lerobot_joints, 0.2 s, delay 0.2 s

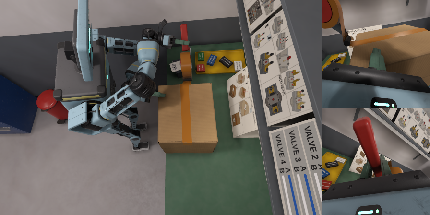R joints 125 -6 -98 81 35 -102 52, 574 47 1325, 94 -32 -13, -14 -69 71, 22. L joints 86 -2 -93 119 -11 -100 65, 395 -144 1157, 93 -36 -9, -37 -86 -35, 0. Torso joints 503. Base. Camera 440 -678 2171, -6 41 -91, 98 -15 -13
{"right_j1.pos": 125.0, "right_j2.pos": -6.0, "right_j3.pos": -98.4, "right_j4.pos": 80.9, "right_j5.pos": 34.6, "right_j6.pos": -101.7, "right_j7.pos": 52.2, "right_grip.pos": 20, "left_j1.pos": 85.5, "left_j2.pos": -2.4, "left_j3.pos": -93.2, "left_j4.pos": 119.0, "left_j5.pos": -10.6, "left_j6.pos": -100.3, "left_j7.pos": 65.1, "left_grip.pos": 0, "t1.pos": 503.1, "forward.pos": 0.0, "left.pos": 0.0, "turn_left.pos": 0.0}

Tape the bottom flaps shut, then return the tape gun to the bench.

{"right_j1.pos": 123.8, "right_j2.pos": -11.7, "right_j3.pos": -102.1, "right_j4.pos": 74.6, "right_j5.pos": 34.8, "right_j6.pos": -100.0, "right_j7.pos": 48.1, "right_grip.pos": 0, "left_j1.pos": 85.3, "left_j2.pos": -2.3, "left_j3.pos": -93.4, "left_j4.pos": 118.8, "left_j5.pos": -10.3, "left_j6.pos": -100.1, "left_j7.pos": 65.0, "left_grip.pos": 0, "t1.pos": 503.4, "forward.pos": 0.0, "left.pos": 0.0, "turn_left.pos": 0.0}
